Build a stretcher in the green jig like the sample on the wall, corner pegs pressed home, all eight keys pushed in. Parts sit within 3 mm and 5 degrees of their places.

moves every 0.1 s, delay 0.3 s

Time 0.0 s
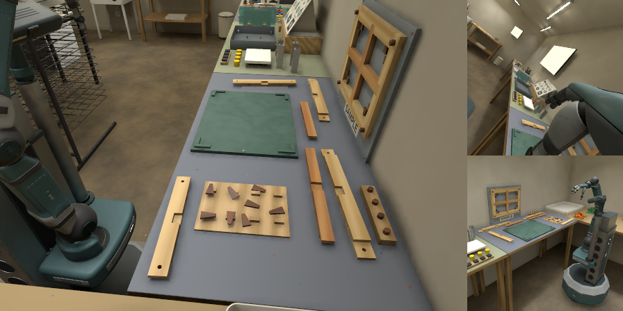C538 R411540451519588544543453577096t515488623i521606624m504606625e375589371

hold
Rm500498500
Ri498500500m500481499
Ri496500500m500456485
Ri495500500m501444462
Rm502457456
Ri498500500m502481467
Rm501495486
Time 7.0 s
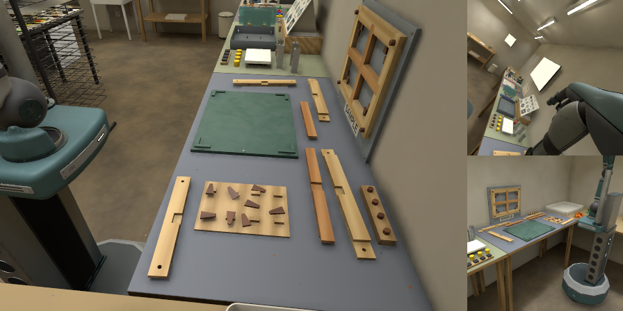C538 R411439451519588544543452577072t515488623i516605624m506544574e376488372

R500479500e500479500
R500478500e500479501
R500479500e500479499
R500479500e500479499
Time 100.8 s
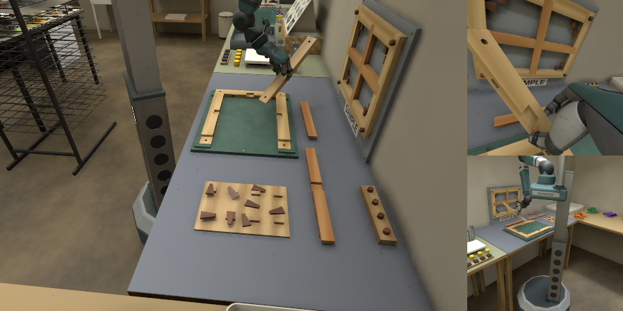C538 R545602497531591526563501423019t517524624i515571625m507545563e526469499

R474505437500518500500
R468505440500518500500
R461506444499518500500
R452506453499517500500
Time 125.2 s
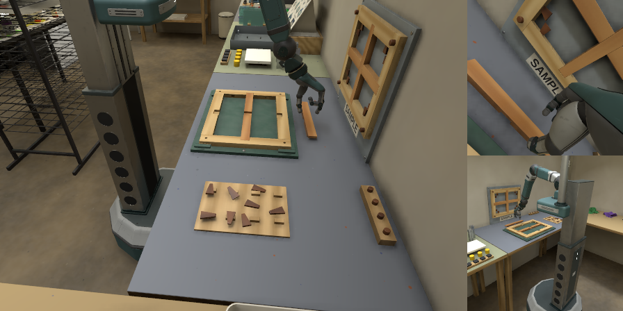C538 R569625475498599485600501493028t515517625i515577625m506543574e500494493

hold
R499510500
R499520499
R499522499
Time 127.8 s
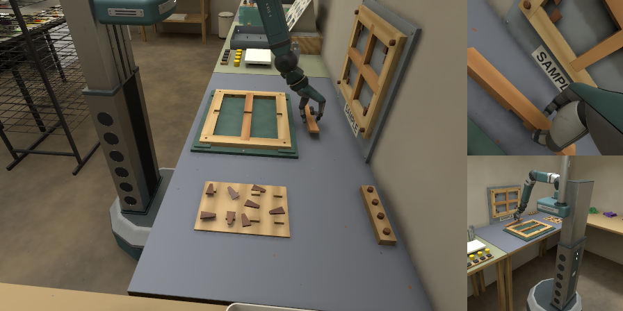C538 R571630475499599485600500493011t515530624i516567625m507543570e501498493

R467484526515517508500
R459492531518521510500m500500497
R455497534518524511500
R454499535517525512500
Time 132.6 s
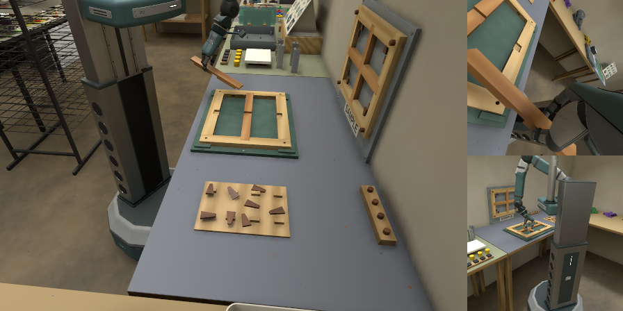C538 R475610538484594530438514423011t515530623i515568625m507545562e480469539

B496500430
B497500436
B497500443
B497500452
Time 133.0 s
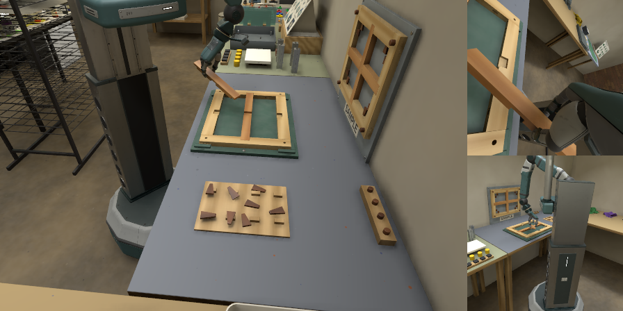C538 R476610523491594533423514438011t515530623i515568625m507545562e481469522

R500500501 B498500460
B499500469
B499500479
R500499501 B499500489
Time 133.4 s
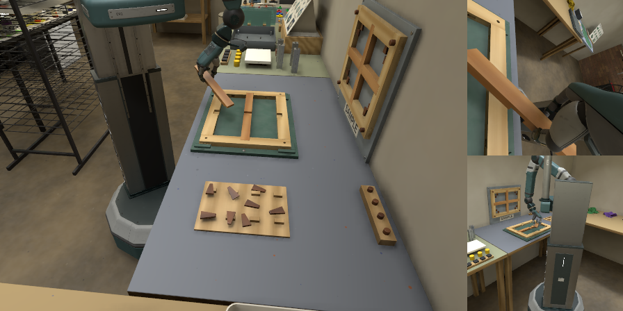C538 R475610513496594534415514450011t515530623i515568625m507545562e481469513

B502500496
B511500495
B524500490
B537500484
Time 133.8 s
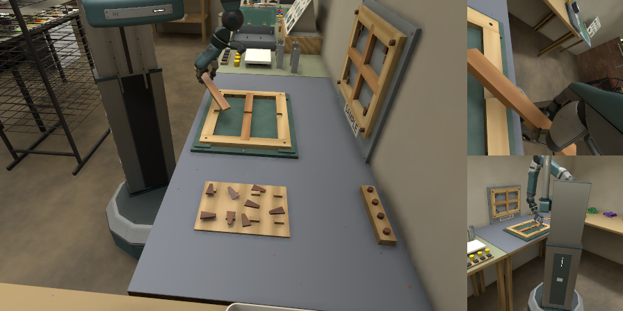C538 R475610509498594534412514454011t515530623i515568625m507545562e480469508

B547499480
B555499475
B561499473
R500500499 B565499472
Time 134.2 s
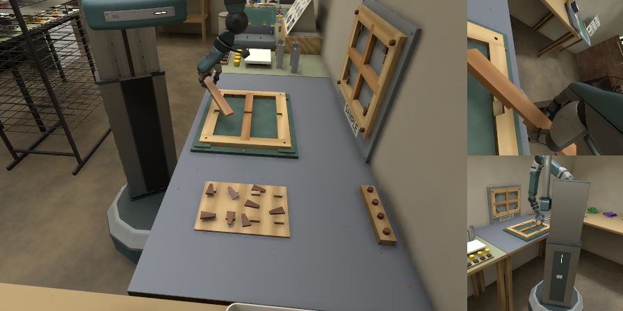C538 R480610493499594534410514458011t515530623i515568625m507545562e485469491

B565498470
B563498470
B559499473
B552499478
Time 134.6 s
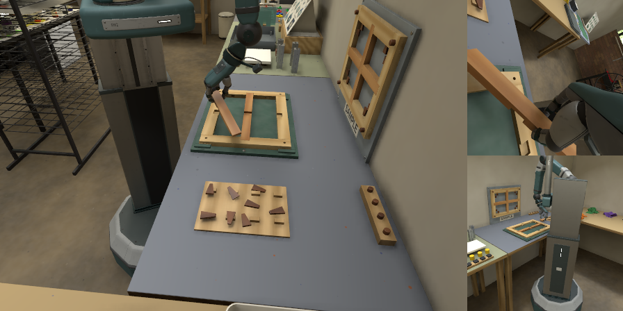C538 R489610462502594534407514466011t515530623i515568625m507545562e494469460

B543499480
B532499485
B520500491
B508500498
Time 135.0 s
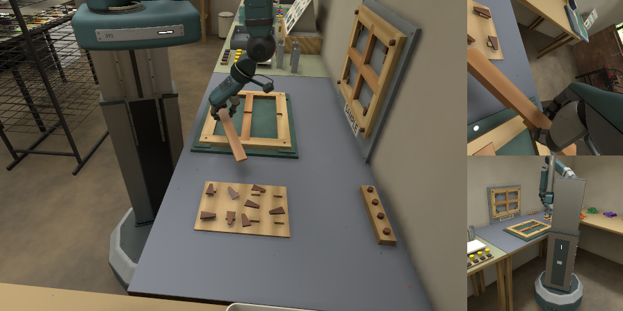C538 R495610435505594534405514473011t515530623i515568625m507545562e499469432

B502500504
B502500512
B505500521
Rt505542478i510452471 B508500530
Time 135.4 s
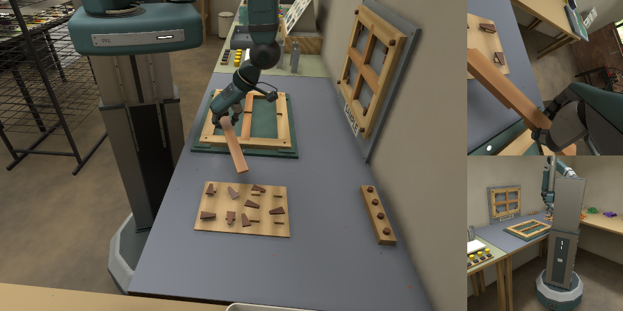C538 R496610429505594533405514474011t515530623i515568625m507545562e500469426

B510500539
R500500502 B512500547
B514500553
B516501560
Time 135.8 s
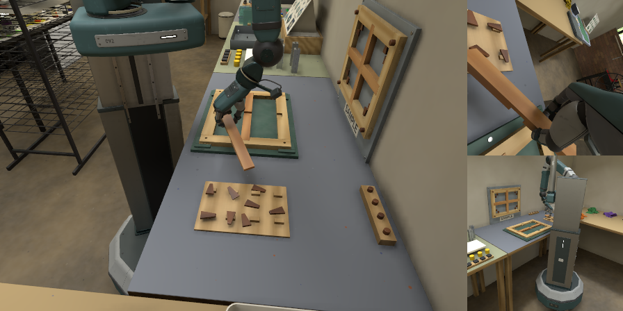C538 R498610432502594534407514466011t515530624i515568625m507545562e503469430

B517501566
B518501571
B520501575
B521501580
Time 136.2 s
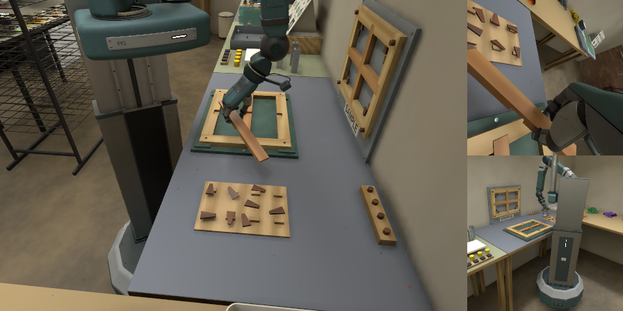C538 R504610439496594533414514450011t515530624i515568625m507545562e509469438

B522502583
B522502585
B522502585
B522502584
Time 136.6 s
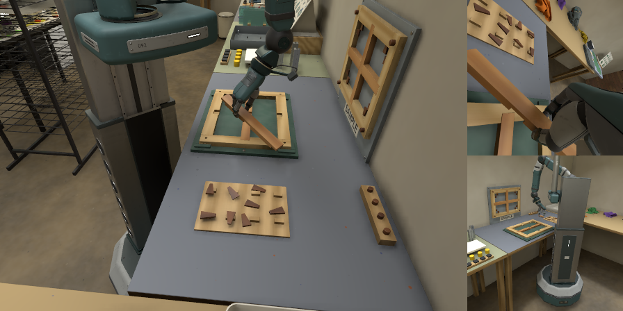C538 R508610450489594532428514432011t515530624i515568625m507545562e514469450

B521502583
B521502582
B521502579
B520502575
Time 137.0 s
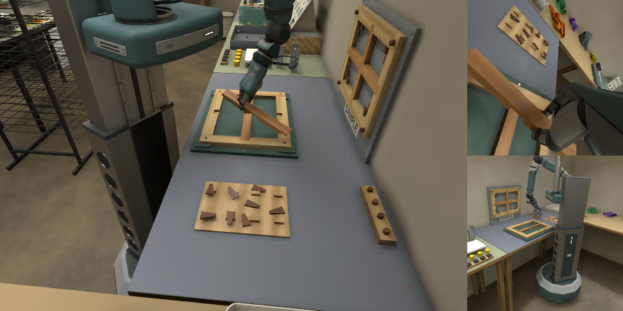C538 R511610463481594528447514416011t515530624i515568625m507545562e516469464

B519502571
R500499500500500500500 B517501565
B516501559
B514501553
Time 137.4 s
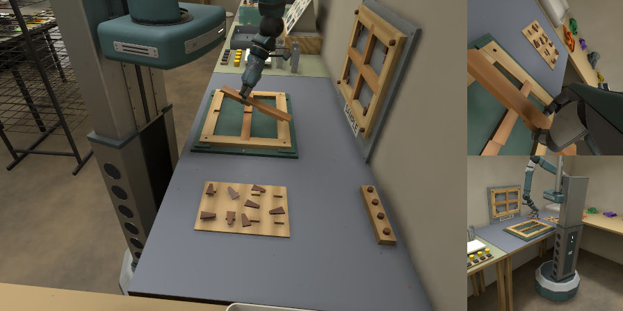C538 R510610474475594523468514406011t515530624i515568625m507545562e515469477

B512501547
B510501539
B508501531
B506501523
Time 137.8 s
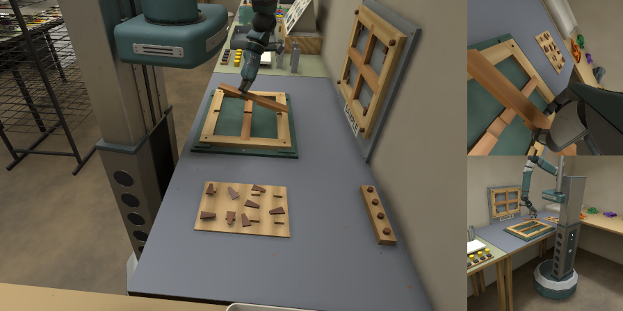C538 R508610482472594518483514402011t515530624i515568625m507545562e512469485

B504501514
R500500499 B501501506
hold
hold
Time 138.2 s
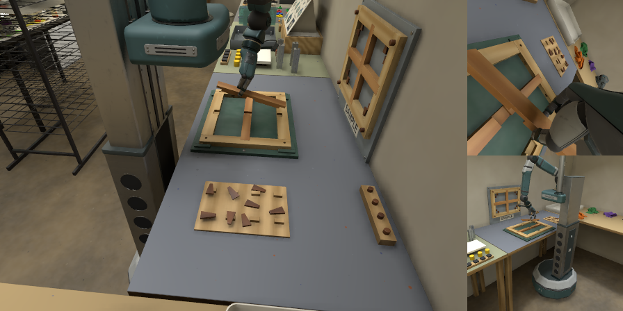C538 R507610485471594516490514401011t515530624i515568625m507545562e511469489

hold
hold
R497507503499501499500 B500500500
R494514505498501497500
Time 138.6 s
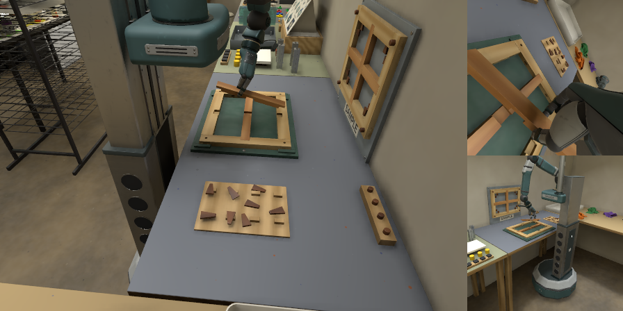C538 R507610485471594516490514401011t515530624i515568625m507545562e511469489

R495515505498501498500
R498512502
R500507500500501499500
R500502500500502499500
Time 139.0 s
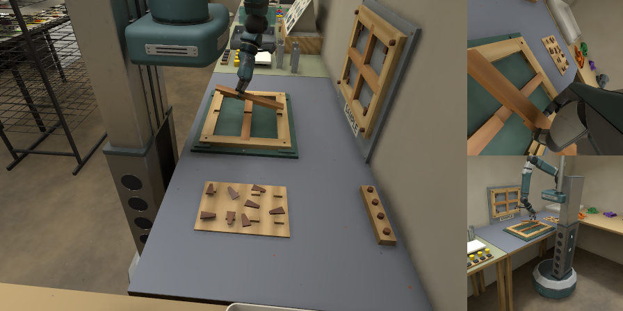C538 R505614487473595515490512401011t515530623i515568625m507545562e510473492

R500500500500502499500
R500500500500502498500
hold
R499500500499501499500
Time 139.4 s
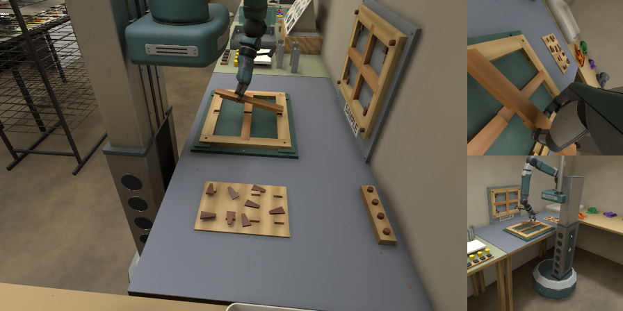C538 R505616487474596514488512401011t515530623i515568625m507545562e510475493

R499500501497499501500
R500501501496498504500
R501502501495497505500
R501502501494497506500
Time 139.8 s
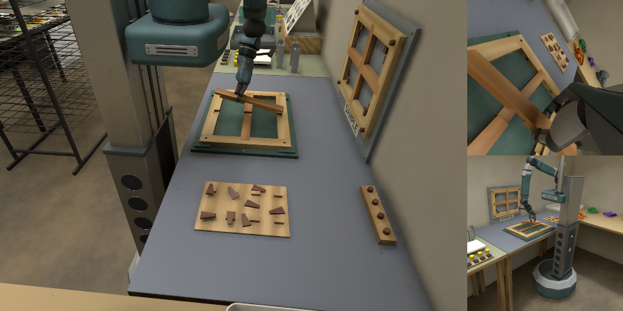C538 R505617487475596513487510401011t515530623i515568625m507545562e510476494

R501502501494497506500
R501502501496498505500
R500501500497499503500
R500500500499499501500
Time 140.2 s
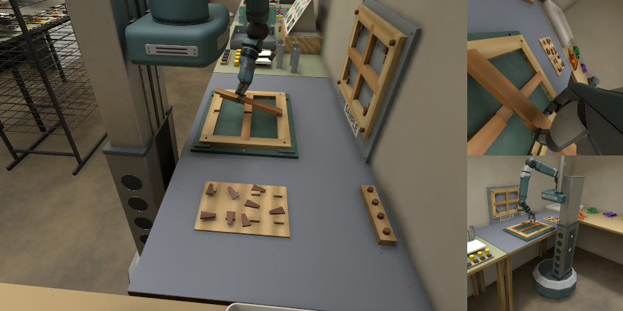C538 R505617487466594505490501400011t515530623i515568625m507545562e511480495

hold
hold
R501500500500500500500
hold
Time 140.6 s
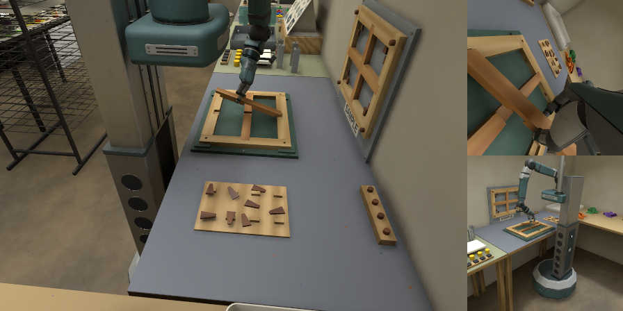C538 R505618487463593502492499400011t515530623i515568625m507545562e512482496

hold
R500499500500499501500
hold
hold
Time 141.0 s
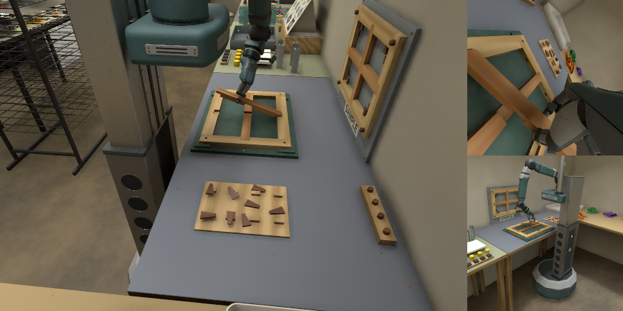C538 R505618487463593502492499400011t515530623i515568625m507545562e512482496

R500500500
hold
R501500500
R501500500500499501500
hold
R500501500
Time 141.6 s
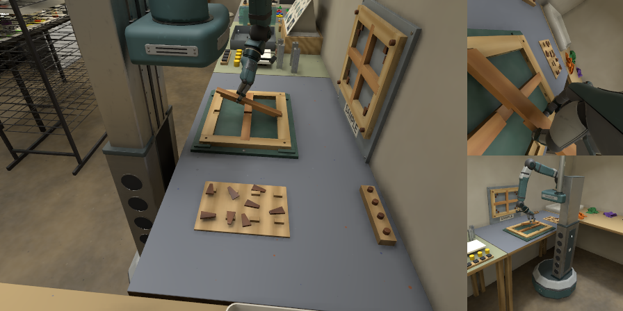C538 R506618487462593502492499400011t515530623i515568625m507545562e512483495

R499507500500500499500t505541479
R498513500
R498515500500500499500
R498515500500500498500
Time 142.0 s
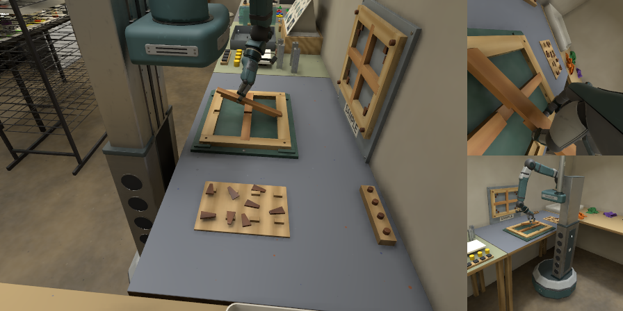C538 R506618488461592502493499400011t515530623i515568625m507545562e513484496

R498513500
R498511499500500499500
R499509500
R500508500
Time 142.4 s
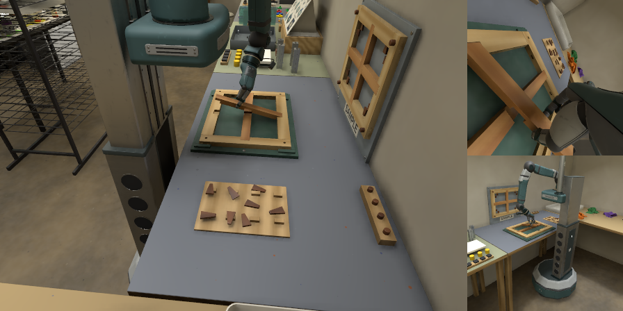C538 R505625488463593502493499400011t515530624i515568625m507545562e512490498

R500505500
hold
hold
hold
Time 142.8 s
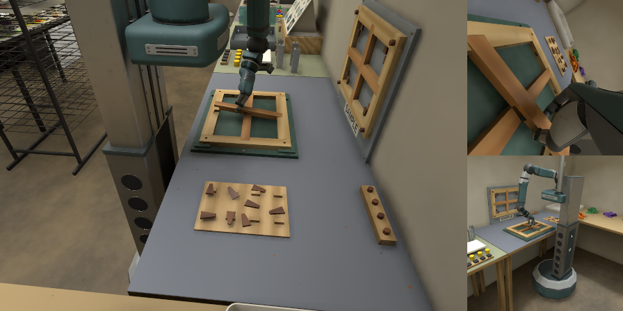C538 R505629488463593502493499400011t515530624i515567625m507545562e513493499

R500501500
R501503500500500501500
R501504500
R501504500499500501500
R501504500
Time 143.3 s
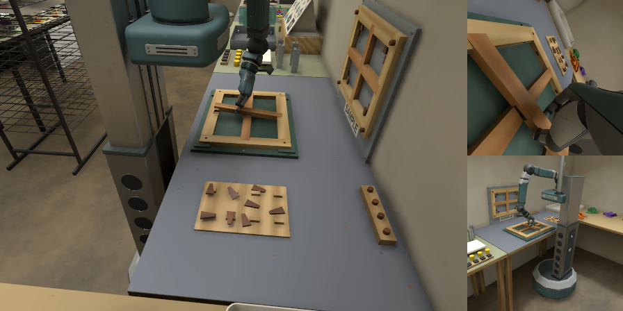C538 R505629488463593501493499400011t515530624i515567625m507545562e513493499

R501505500
R500503500
R499501500
R499500501501500499500
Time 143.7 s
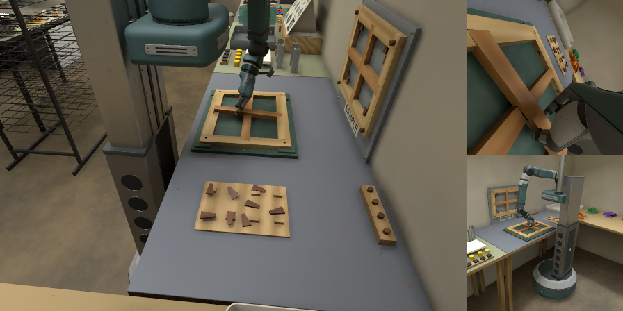C538 R505631487462593501493498400011t514530624i515567625m507545562e513496499

R498500500
R499500500
hold
hold
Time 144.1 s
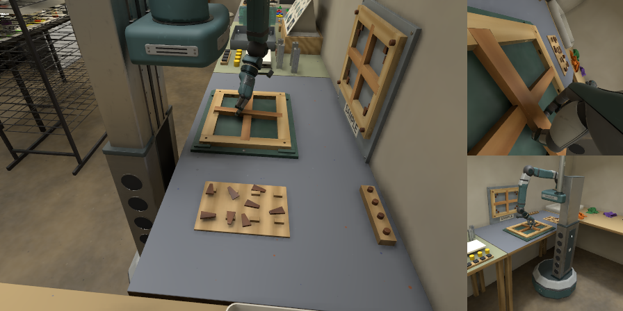C538 R504632488463593501493498400011t515530624i515567625m507545562e512496499

hold
R501501500500500501500
R502503500
R501504500
R500503501
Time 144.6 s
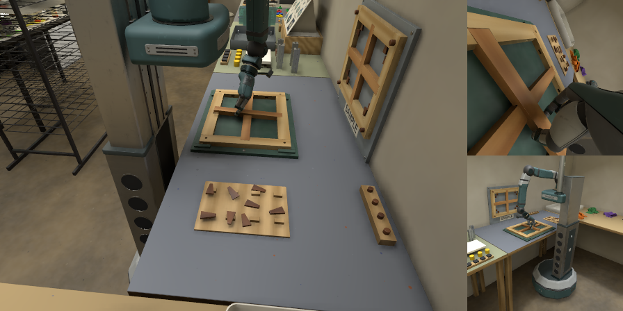C538 R504632488463593501493498400011t515530624i515567625m507545562e513496499

R500502501500500501500
R501502500500499501500
hold
R500502499500499501500
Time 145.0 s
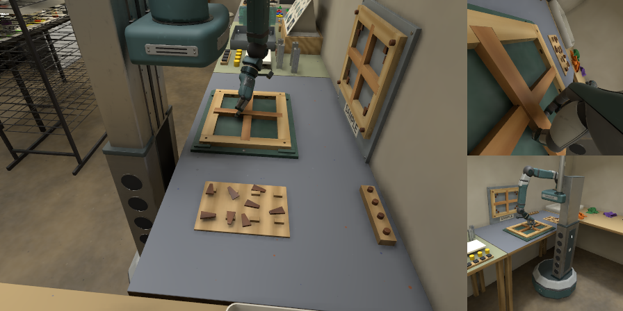C538 R504633488463593501493498400011t514530623i515568625m507545562e513497499

hold
R500501499500499501500
R500500500
R500499500500500500500
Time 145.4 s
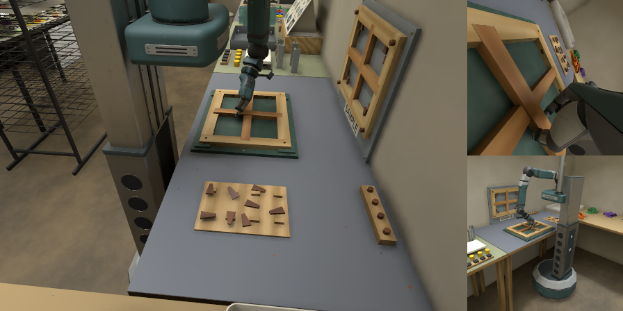C538 R505633487461592500494498400012t514530624i515567625m507545562e513498499

R500499501500501499500
hold
R500500501500500499500
R500500501500500499500
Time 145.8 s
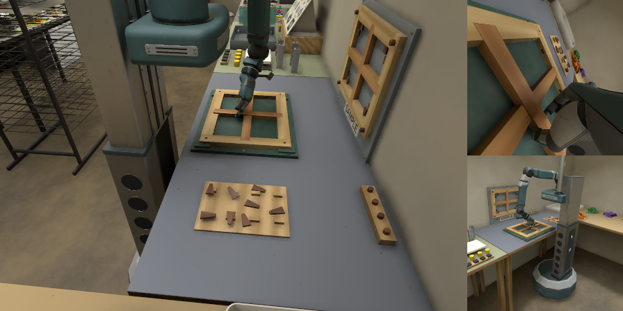C538 R505633487461592500494498400012t515530624i515567625m507545562e513498499

R500500501500501499500
R500500501
hold
R500501500500499501500
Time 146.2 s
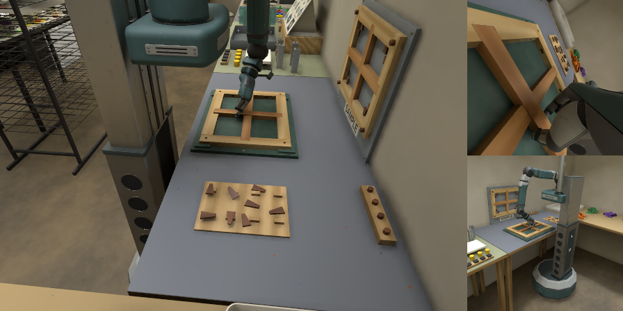C538 R505633488463593501493498400011t515530624i515568625m507545562e513498500

hold
R500502499
hold
hold
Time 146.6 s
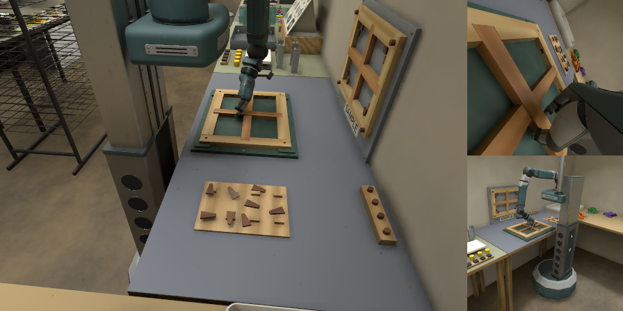C538 R504634488462593500493498400011t515530624i515568625m507545562e513498500

R500500500
hold
Rt503532486i507461481
Rt501512497i502485496
Rt500499500i500501500
Rt500497500i500504500
Rt500496499i500505500
Rt500488500i500511500m500499505
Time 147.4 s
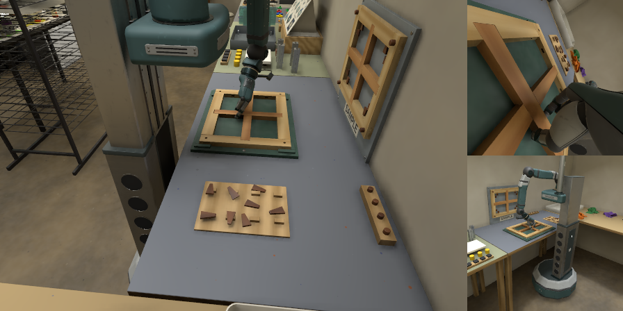C538 R504634488462593500493498400013t515528624i515568625m507545562e513498500

Ri500509500m500498507
Rt500493501i500503500m500499508
Ri500498500m500499507
Rt500501500
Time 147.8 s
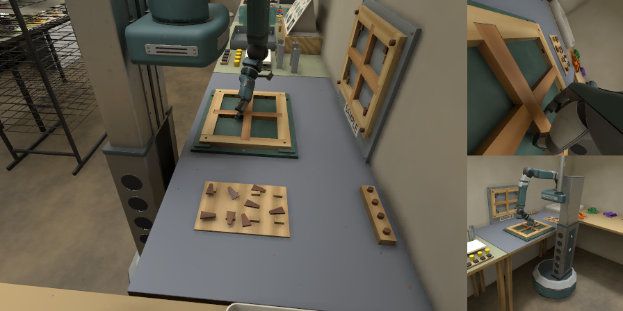C538 R504634488462593500493498400024t515521624i515576625m507545565e513498500

Rm500500503
hold
hold
R500491500
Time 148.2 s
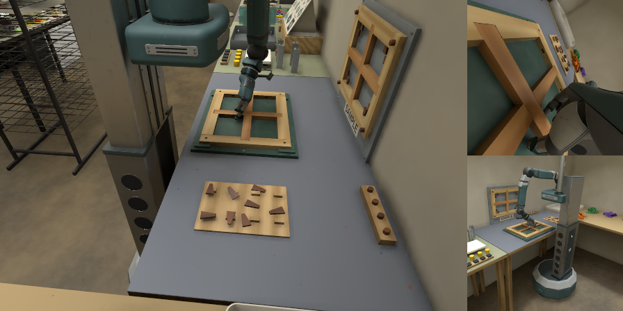C538 R504634488462593500493498400028t515517624i515576625m507543573e513498500

R500483500
R500480500
R500483499
R500490500
R500497500500500500500
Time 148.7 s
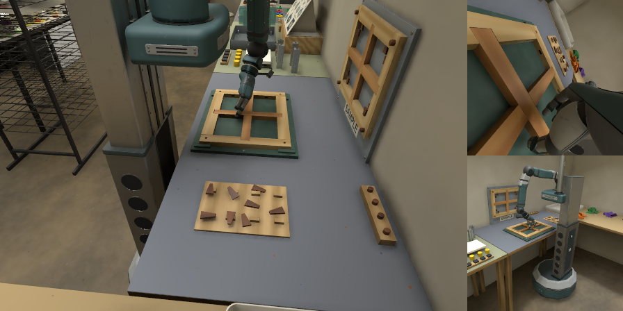C538 R505631488462593500493498400027t515517624i515576625m507544574e513495499

hold
hold
hold
Rt500497501i501505501m499500505
